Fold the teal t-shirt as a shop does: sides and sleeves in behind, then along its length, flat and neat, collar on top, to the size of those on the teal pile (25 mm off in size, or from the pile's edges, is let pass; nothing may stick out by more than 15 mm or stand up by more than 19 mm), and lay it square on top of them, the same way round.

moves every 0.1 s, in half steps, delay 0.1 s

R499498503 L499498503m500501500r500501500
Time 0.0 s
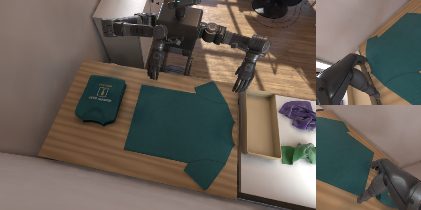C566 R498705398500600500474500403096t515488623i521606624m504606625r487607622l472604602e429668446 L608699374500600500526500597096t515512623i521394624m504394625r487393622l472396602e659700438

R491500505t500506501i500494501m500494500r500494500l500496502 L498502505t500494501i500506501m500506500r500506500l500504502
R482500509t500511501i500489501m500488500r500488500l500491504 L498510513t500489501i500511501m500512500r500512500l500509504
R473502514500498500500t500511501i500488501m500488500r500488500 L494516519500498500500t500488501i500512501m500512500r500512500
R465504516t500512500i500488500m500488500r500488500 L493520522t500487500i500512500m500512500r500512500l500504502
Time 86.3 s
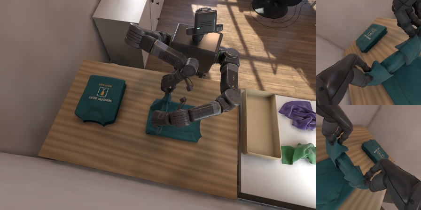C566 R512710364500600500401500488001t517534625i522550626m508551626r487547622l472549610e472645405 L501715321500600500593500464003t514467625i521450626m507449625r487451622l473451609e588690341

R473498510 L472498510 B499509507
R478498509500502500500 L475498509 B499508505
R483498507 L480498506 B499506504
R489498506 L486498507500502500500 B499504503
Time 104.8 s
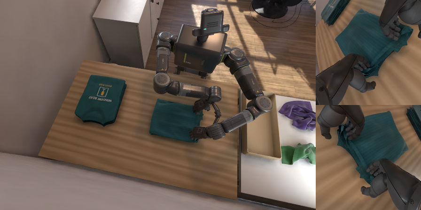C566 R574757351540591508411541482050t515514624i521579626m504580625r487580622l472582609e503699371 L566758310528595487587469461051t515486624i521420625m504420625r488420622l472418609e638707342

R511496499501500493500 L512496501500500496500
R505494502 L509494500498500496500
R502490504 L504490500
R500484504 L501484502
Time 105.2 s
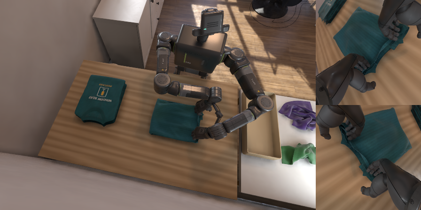C566 R577757351544589508412545483050t515514624i521579626m504580625r487580622l472582609e503699371 L569757310530594487586467461051t515486624i521421625m504420625r488420622l472418609e640707342

R499476503 L501476502
R497470504e498474501 L501470502
R496464505e497458504 L500464500
R496462505e496462505 L498462501
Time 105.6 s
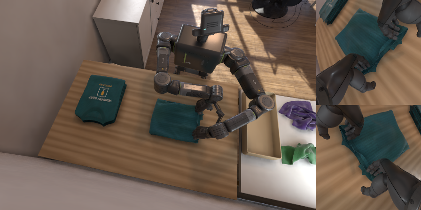C566 R577753351544589508412545483050t515514624i521579626m504580625r487580622l472582609e503696371 L569753310531594487586467462051t515486624i521421625m504420625r488420622l472418609e640705342

R497474504 L498472501
hold
hold
hold
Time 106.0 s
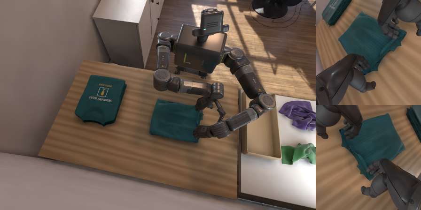C566 R577748351544589508412545483050t515514624i521579626m504580625r487580622l472582609e503691372 L569748309531594487586467462051t515486624i521421625m504420625r488420622l472418609e640703342

R486492507499502503500t500499500i500501499m500501500r500501500l500501500 L483492502501500502500t500501500i500499500m500499500r500499500l500499500
R471486513499504507500 L466484500502498504500
R458482515498504510500i500501500 L456480498501498506500
R454482515498504513500 L452480498502498508500e468492492
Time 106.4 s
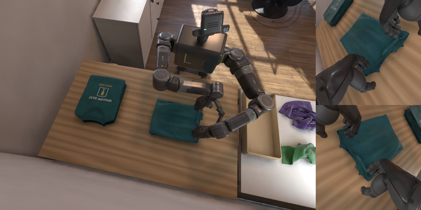C566 R574747352542590507411543484051t515514624i521580625m504580625r487581622l472582609e501690372 L566747309529595488587468462052t515486624i521420625m504420625r488419622l472418609e637703341

R450482517497504515500e479456511 L447480499503496510500e464492492
R447484519497506515500e478448514 L441482500504496512500e460496492
R441486520499506514500 L438486503504496512500
R434492521499506514500 L433490506505496509500
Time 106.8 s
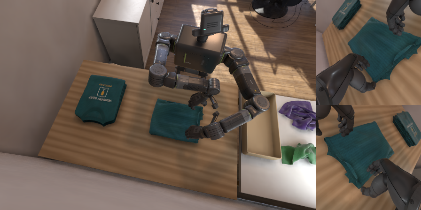C566 R561743356532595504406532487052t515513624i521580626m504580625r487581622l472583609e494681375 L553743308522597491590476463052t515487624i521420625m504420625r488419622l472418609e627702339

R431496519499506512500e460464519 L428494509503496505500
R426498519500504509500e451464523 L422498512500496504500
R423500521499504507500e442476524 L420500515
R420500520499504507500 L419498518499498503500
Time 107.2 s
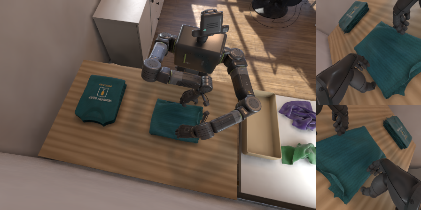C566 R546743359525597502404525490052t515513624i521580626m504580625r487581622l472583609e484674380 L537742310518598494592481466052t515487624i521420625m504420625r488419622l472418609e614702338

R419502518501506506500 L419502518501496502500
R423504516501506506500 L420504515502496504500
R424504515499504507500e451478535 L421504517500498504500e430496510
R426504514499504507500e459468538 L423504518499498503500
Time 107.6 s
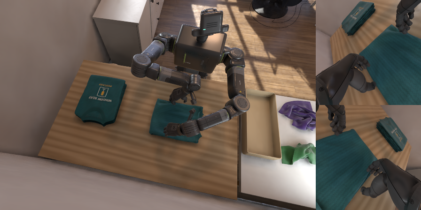C566 R531744363521598501402521494052t515513624i521580626m504580625r487581622l472583609e474674384 L521743313517598495593482467052t515487624i521420625m504420625r488419622l472418609e603702339

R429504515499504507500 L428504518499498503500
R434508517 L433506515499498503500
R439512514500502504500 L439512514
R445514511 L443516512e440494523
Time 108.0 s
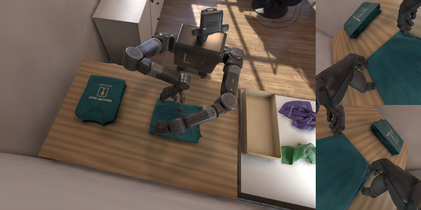C566 R515745366517599500402517496052t515513624i521580626m504580625r487581622l472583609e463671392 L505745316515599495594484469052t515487624i521420625m504420625r488419622l472418609e588701342

R451518510 L450520513e443494525
R456520512500500500500 L455518510e447502528
R463518511 L463518511
R470518507 L471518509
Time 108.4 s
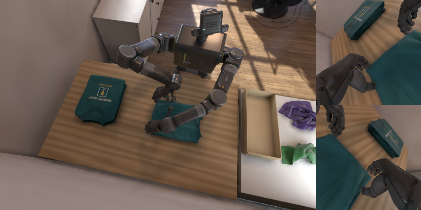C566 R503749368516599500401516497052t515513624i521580626m504580625r487581622l472583609e454674398 L494749319515599495594484469052t515487624i521420625m504420625r488419622l472418609e576701348

R483508502 L484508504
R496502502
hold
L504496503
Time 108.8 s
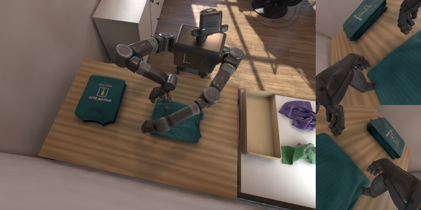C566 R499752369516599500401516497052t515513624i521580626m504580625r487581622l472583609e451676401 L489752320515599495594484469052t515487624i521420625m504420625r488419622l472418609e570702351

hold
hold
R503498501
R504496500
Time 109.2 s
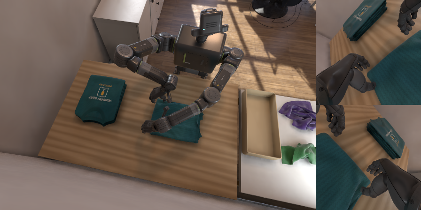C566 R499752369516599500401516497052t515513624i521580626m504580625r487581622l472583609e451676401 L489752320515599495594484469052t515487624i521420625m504420625r488419622l472418609e570702351

L505498502
hold
L504498503
hold
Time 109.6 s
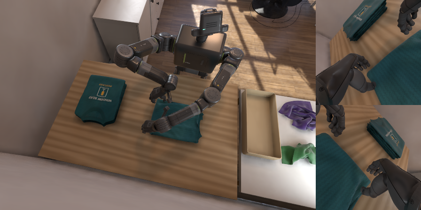C566 R499752368516599500401516497052t515513624i521580626m504580625r487581622l472583609e451676401 L489752320515599495594484469052t515487624i521420625m504420625r488419622l472418609e570702351

R502500499500498500500t500494500i500505500m500505500r500505500l501506500 L502498504501500502500t500506500i500495500m500495500r500495500l500494500
R499502494499496503500 L499500507501502502500
R495504487499494503500 L497504511502506504500
R493506483500492504500m500502500 L497508515502508504500i500498500m500498500
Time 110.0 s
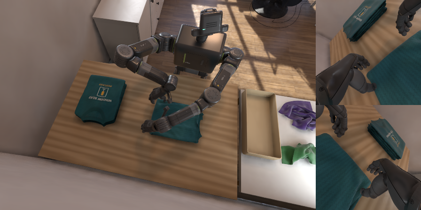C566 R499753367515599500401515495061t515509624i521585626m504585625r487585622l473589609e451676400 L489752320514599495593485468061t515491624i521415625m504415625r488415622l472412609e570703351

R494508485500492504500 L497510515500508504500
R497512486500490504500 L498512513500510504500
R499514489500490504500 L499514507502508504500
R499516494497492504500 L501516506502506504500
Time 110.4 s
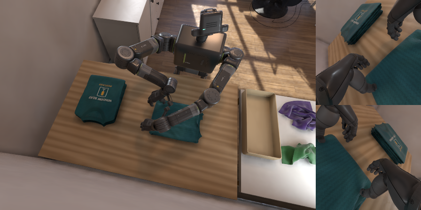C566 R497755364512599502401512488063t515507624i521585626m504586625r487586622l473589609e452677399 L487755323511599495591488461063t515492624i521414625m504414625r488414622l472412609e570705351

R501518497499494503500e505504493 L503518505
R503520501 L504520503501502502500
R503520501 L503520501
R503520501 L503520501
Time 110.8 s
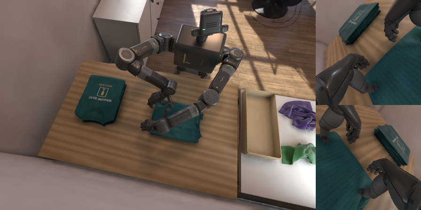C566 R497760363510599502402511484063t515507624i521585626m504586625r487586622l473589609e453678397 L487760323509600496591490459063t515493624i521414625m504414625r488414622l472412609e570708351

R501520502 L504518503
R503516501 L504514503
R503512501 L503510501
hold
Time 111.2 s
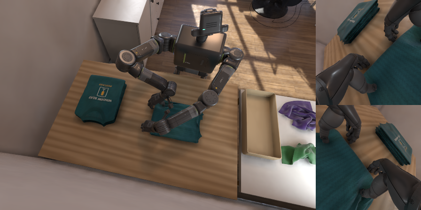C566 R497764363510599502402510485063t515507624i520585625m504586625r487586622l473589609e453681396 L487763323509600496591490459064t515493624i521414625m504414625r488414622l472412609e570710352

Rt500501500 Lt501499500
Ri501501500
hold
R503506501499500498500
Rt501501501
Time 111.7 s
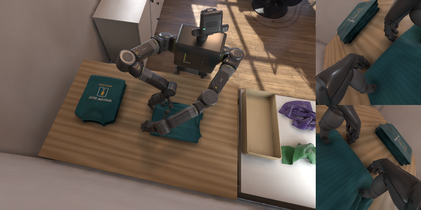C566 R497764363510600501402510485063t515507624i520585625m504586625r487586622l473589609e453681396 L487764323509600496591490459064t515493624i521414625m504414625r488414622l472412609e569710352

Rt500506500i501495500m500495500r500495500l500496500 Lt501494500i500506500m500505500r500505500l500506500
R505504502 L506502499499500498500
R508504502503500496500t500504500r500495500l500496500 L508502498t500494500m500505500r500505500l500505500
R511506503t501505500i500495500m500495500r500495500l500497500 L511502499t500495500i500505500m500505500r500505500l500505500
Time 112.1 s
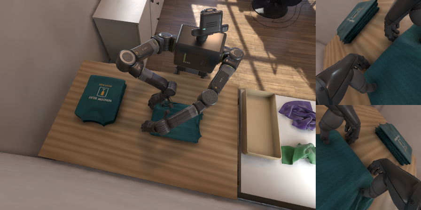C566 R497764363510600501402510485058t514510624i521584625m504582625r487582622l473585609e453681396 L487764323510599496591490459057t515490624i521418625m504419625r488418622l472417609e569710352

R511506503t501505500i500495500m500495500r500495500l500496500 L509502500499500498500t500495500i500505500m500505500r500505500l500506500
R511506503502498495500r500495500 L508502498t500495500i500505500m500505500r500505500l500505500
R509506504t501505500m500496500r500495500l500497500 L508502498498500496500t501495500i500505500m500505500r500505500l500505500
R509506504502500495500t500505500m500496500r500495500l500497500 L510502497t500495500i500505500m500505500r500505500l500506500
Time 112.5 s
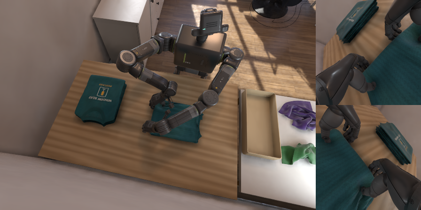C566 R498764363512599501402512485051t515514624i521584625m504576625r487575622l473580609e453681396 L489764322511599495590488459047t515486624i521423625m504425625r488425622l472424609e570710352

R511508503502500495500m500496500r500495500l500497500 L508502498498500496500t500495500m500504500r500505500
R511508503t500504500m500496500r500495500l500497500 L510504497t500495500i500504500m500504500r500505500l500505500
R512508505503498494500t501504500m500496500r500495500l500497500 L508504498498500496500t500495500i500504500m500504500r500505500l500505500
R512508505t501504500m500496500r500495500l500496500 L510504497t500495500i500504500m500504500r500505500l500505500
